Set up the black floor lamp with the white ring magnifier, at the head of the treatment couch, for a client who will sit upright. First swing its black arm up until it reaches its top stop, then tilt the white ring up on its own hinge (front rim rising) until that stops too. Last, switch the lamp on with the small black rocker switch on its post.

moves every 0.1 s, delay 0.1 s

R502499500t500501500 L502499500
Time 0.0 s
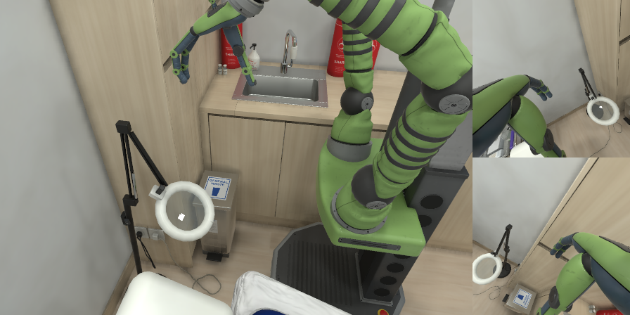C540 R497574521500600500402500517118t515472641i523610644m506610644e596567554 L487577406500600500598500482118t515527641i523390644m506390644e592569384

R500503498502499500500t500506502i500494500m500494500
R497509494506497501500t500511502i500488500m500488500
R491520488511495502500t500511504i500488500m500488500
R487530482516492502500t500512501i500488500m500488500
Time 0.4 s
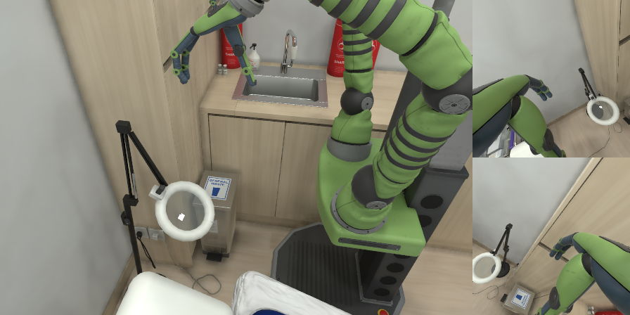C540 R496577519499600505401499515103t515482644i523599644m506600644e595567553 L487577406500600500598500482118t515527641i523390644m506390644e592569383

R483538477520490503500t500510500i500488500m500488500
R481543473521489503500t500506498i500488500m500488500
R480546470521487504500t500505499i500488500m500488500
R479549469521487504500t500506501i500488500m500488500
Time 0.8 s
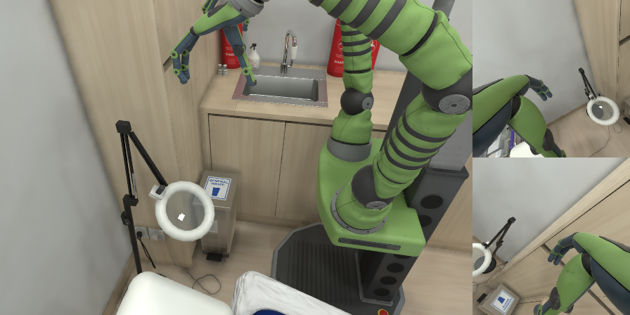C540 R489590512494596528400494502080t515490645i523585644m506585644e592567550 L487577406500600500598500482118t515527641i523390644m506390644e592569383

R478551468520485504500i500495500m500495500
R478553467520485504500t500508499i500495500m500495500
R477554467519484504500t500506500i500498500
R477556466519484504500t499500500i500499500m500499500
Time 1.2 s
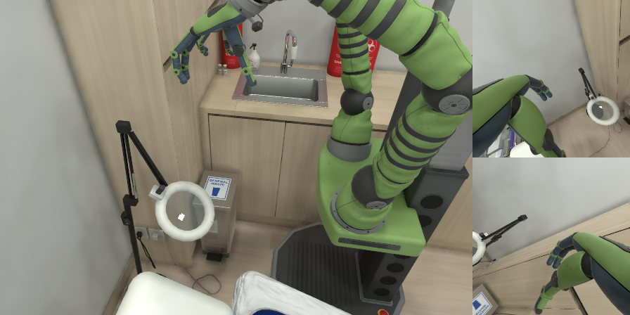C540 R480608502484586548402491483064t515498645i523577644m506578644e585568545 L487577406500600500598500482118t515527641i523390644m506390644e592569384

R476557465518483504500t500508502i500494499m500496499
R476558465518483503500t500503501i500499500m500499500
R476559465517482503500t500504500
R476559465517482503500t500501500i500501500
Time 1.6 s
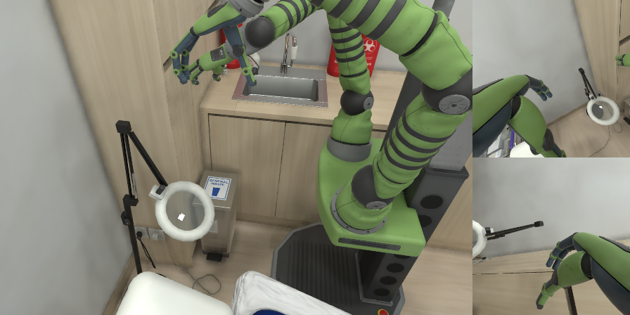C540 R471626491471574561407494463057t515503646i523575644m506576644e576571537 L487577406500600500598500482118t515527641i523390644m506390644e592569384

R475559466516482503500t500511502i499493499m500496499
R475559466515482503500t500502500i500501500m500501500
R474559467514482503500
R474559468514482503500
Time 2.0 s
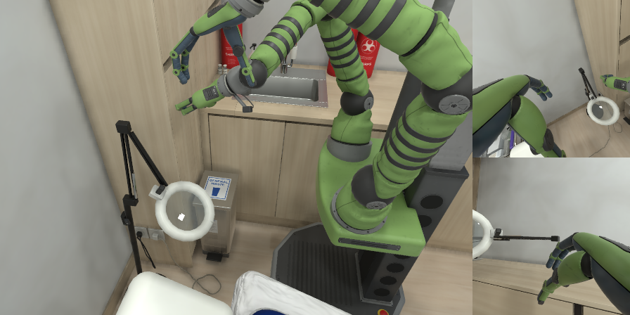C540 R461645480456561565417499445053t515507646i523574644m506576644e564576527 L487577406500600500598500482118t515527641i523390644m506390644e592569384

R473559469514482502500m500501500
R472559470513483502500t500499500
R471559471512483502500
R470558473511483502500
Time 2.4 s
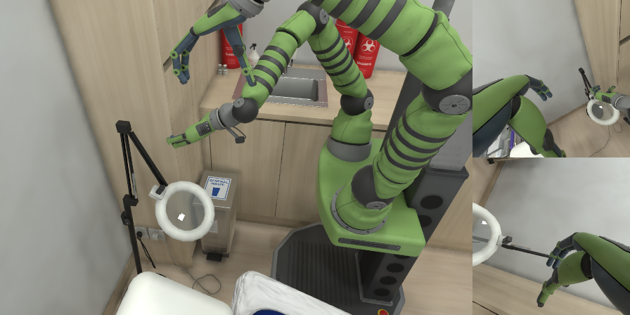C540 R451665469442550564429508430056t515505646i523576644m506577644e553585517 L487577406500600500598500482118t515527641i523390644m506390644e592569384

R469558476511483501500
R467556479510484501500
R469549486508487501500
R473536494505491501500
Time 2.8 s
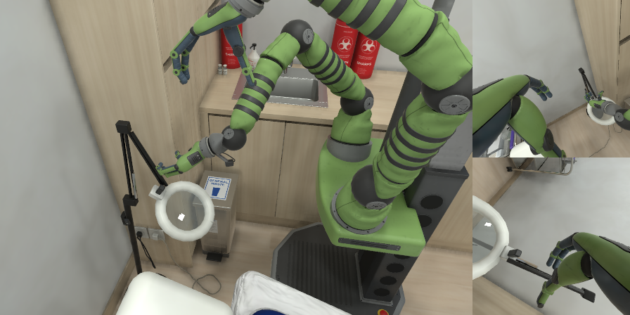C540 R439683461431542559442517420056t515505646i523576644m506577644e541597509 L487577406500600500598500482118t515527641i523390644m506390644e592569383

R481522500503494501500
R488512503
R494506503
R497502502500499500500
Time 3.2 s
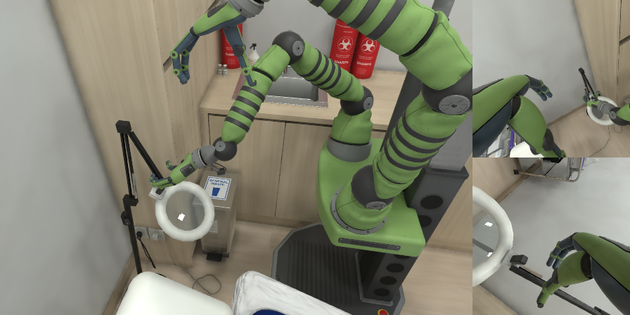C540 R433690461427540556447519418056t515505646i523576644m506577644e537602508 L487577406500600500598500482118t515527641i523390644m506390644e592569384

hold
R501499501
hold
hold
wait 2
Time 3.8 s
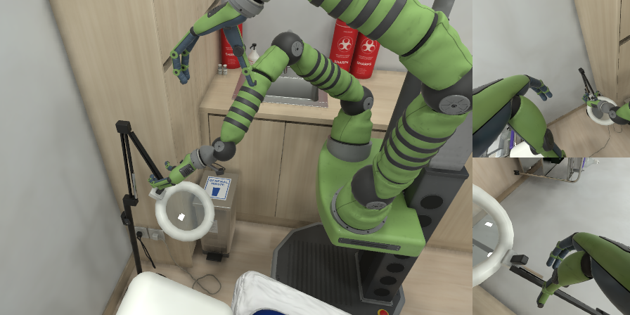C540 R433690461427540556447519417056t515505646i523576644m506577644e537603508 L487577406500600500598500482118t515527641i523390644m506390644e592569383

R502498501
R502497502
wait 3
R500500501
R493504506t500505500i500495500m500495500
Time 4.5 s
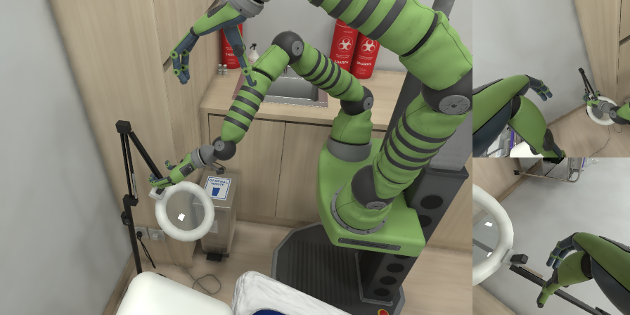C540 R433690461427540556447519417056t515505646i523576644m506577644e537602508 L487577406500600500598500482118t515527641i523390644m506390644e592569383

R485510512
R477514519t500505500i500495500m500495500
R474516521t500505500i500495500m500495500
R476514520t500505500i500495500m500495500
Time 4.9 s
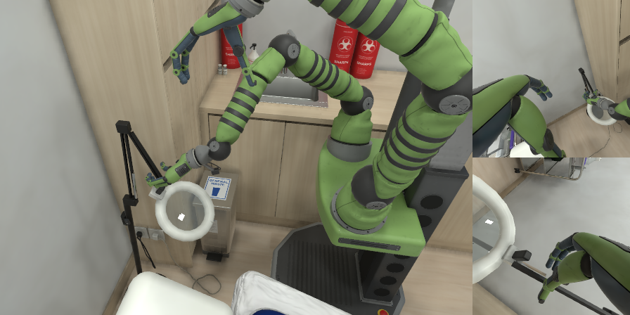C540 R427694466427540556447519417043t515512646i523570644m506571644e534606510 L487577406500600500598500482118t515527641i523390644m506390644e592569383

R481510516t500505500i500495500m500495500
R487507512t500501500i500495500m500495500
R490505508t499500500i500495500m500495500
R493503505i500495500m500495500
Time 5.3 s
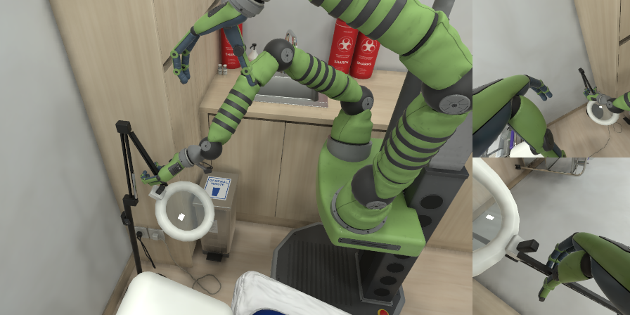C540 R421697471427540556447519417035t515513646i523563644m506564644e531610512 L487577406500600500598500482118t515527641i523390644m506390644e592569384

R495502503i500495500m500495500 L501499501
Rt500501500i500495500m500495500
R499500501t501500500i500495500m500495500
Ri500495500m500495500
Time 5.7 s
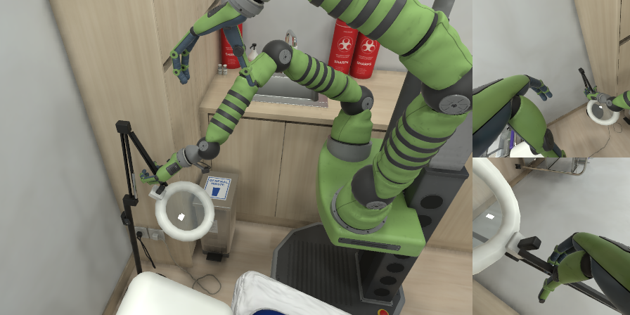C540 R420698471427540555447519417031t515511646i523557644m506558644e530610512 L487577406500600500598500482118t515527641i523390644m506390644e592569384

R501499501i500495500m500495500
R506497500499501498500i500495500m500495500
R513494498499501494500t499500500i500495500m500495500
R522489496498500489500i500495500m500495500
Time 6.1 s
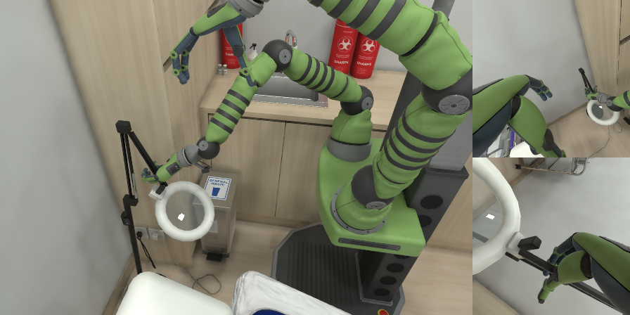C540 R421698471428542556447519417025t515511646i523551644m506552644e531609513 L487577406500600500598500482118t515527641i523390644m506390644e592569384

R529484495497500484500i500495500m500495500
R535478496497500481500i500497500m500495500
R541474492496500478500t500504501i498489496m500500499e518473516
R546467489495499477500t501514501i496479491m500495496
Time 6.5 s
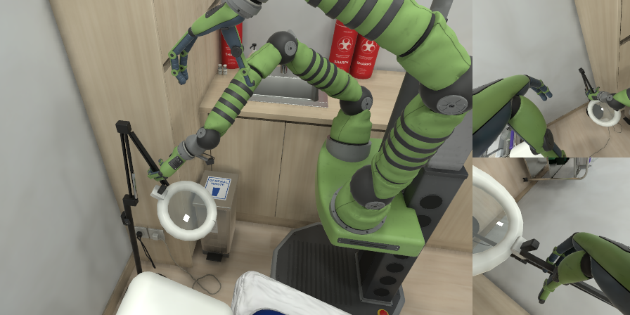C540 R429694471438556555450527417029t514511646i526561649m506550645e536602514 L486577406500600500598500482118t515527641i523390644m506390644e592569383

R545462489494499476500t501526501i494472487m500491494
R541458490494499476500t502532499i493467484m499488493
R538454491494498475500t501524499i493470486
R532450492494498476500t502517498 L502499501
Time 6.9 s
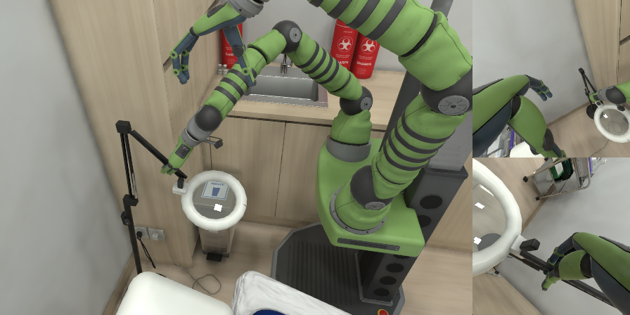C540 R442685469456573553458535416002t514534648i518556646m505548643e538598524 L487577406500600500598500482118t515527641i523390644m506390644e593569383

R529446492494498476500t502514498m500491495
R524443492494499477500
R520442493494499478500
R515446494494500482500
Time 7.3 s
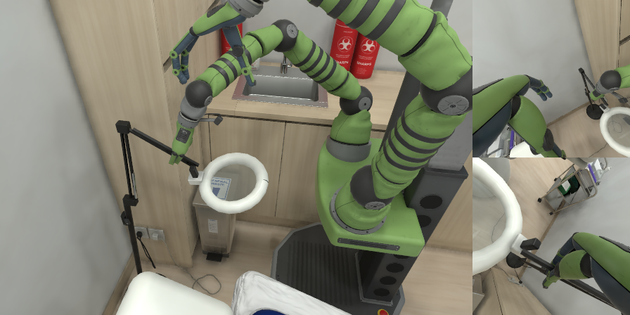C540 R451673467478585549470542414002t514535648i515556645m505548643e536600528 L487577406500600500598500482118t515527641i523390644m506390644e593569383

R512440493495500485500
R507446493496500489500
R504463496496500492500
R501473498496500494500
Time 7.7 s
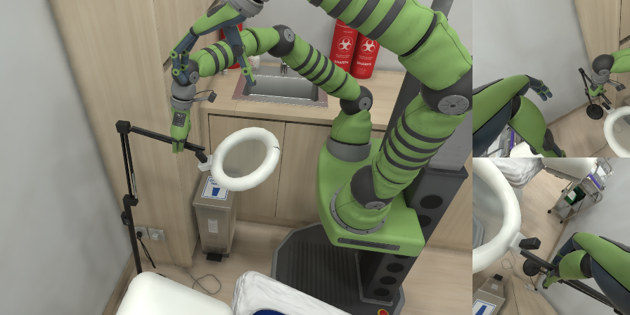C540 R454661466493589546478543413003t514533648i516555645m505548643e533603524 L487577406500600500598500482118t515527641i523390644m506390644e593569384

R500479498497501495500
R500478498
hold
hold
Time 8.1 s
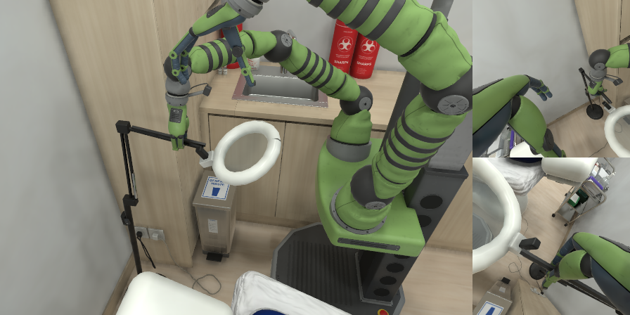C540 R455660466499589545481544412003t515534648i516555645m505548643e532606522 L487577406500600500598500482118t515527641i523390644m506390644e592569383

hold
R501490499499501501500t501511499i503478491m500493496 L498510501504500500500t500498501i500503500m500503500
R501497500t500504500i502492498m500498499 L494521500508501500500t500493502i500508500m500508500
R502499500500500500500t500499500i499500500m500501500 L488535499512502499500t500489502i500512500m500512500
R502499500t499498500i498501500 L484543499515502499500t500490502i500512500m500512500
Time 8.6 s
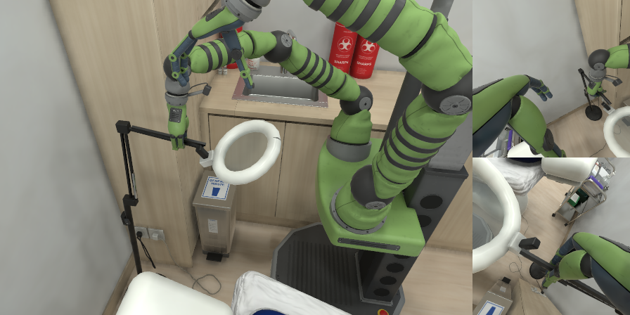C540 R454660466499589546480544413004t515533648i518556646m505548644e531606522 L486581406500600505598500482113t515523643i523395644m506395644e594569383

Rt500498500i499501499m500502499 L479550501517502498500t500492503i500512500m500512500
R501499500499500500500t500498500i499501499m500502499 L476555502518501498500t500490500i500512500m500512500
Rt500493500i499504499m500508499 L474557505518500499500t500492499i500512500m500512500
R502497500t500482499i501511498m500512499 L473557507518500499500i500512500m500512500
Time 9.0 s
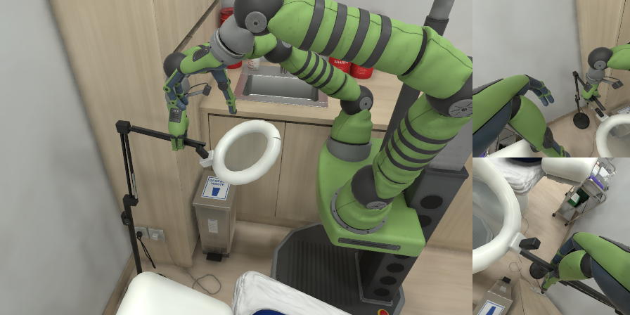C540 R454660466499589546480544413010t515530648i516559646m505552644e531606522 L478598407503597524598502480084t515510645i523411644m506411644e592569382

R502489496t500475498i503514499m501519499 L473556509517499499500t500495500i500512500m500512500
R503477491500499500500t500477497i503515499m501518500 L472556510516499499500t500493499i500512500m500512500
R507461486498496501500t500481497i502516500m501520501 L471556512516499499500t500491499i500512500m500512500
R514449484497492502500t500484497i503516499m501516501 L471555512515499499500t500493501i500512500m500512500
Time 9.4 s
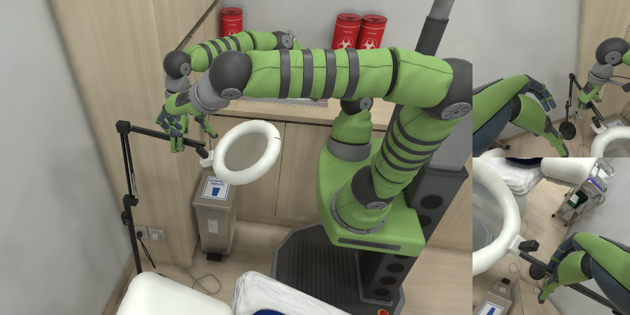C540 R455656464498589545481544412054t515504646i519575644m506572643e532606518 L469617411505591542598504481063t515504644i523426644m506426644e585570381

R522447488495486504500t500491498i504511500m500514501 L471554514515498499500t500490501i500512500m500512500
R529453494494481506500m500507500e516475523 L470554515514497499500t500488502i500512500m500512500
R533463501493478506500e518472539 L470554515513496498500t500488501i500505500m500505500
R534471505493477507500e519473544 L469553516513496498500t500488501i500504500m500505500
